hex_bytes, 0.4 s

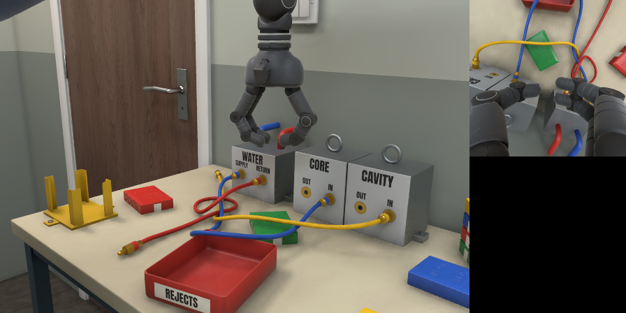R 74 206 850, 1 100 0, -90 1 44, 23, tips 0 -23 158, 15 22 160, -15 22 160. Camera 362, 0 26 97, 100 0 0

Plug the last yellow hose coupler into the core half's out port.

66FCCC82C7F480B5CAD89800800800800800800800800800
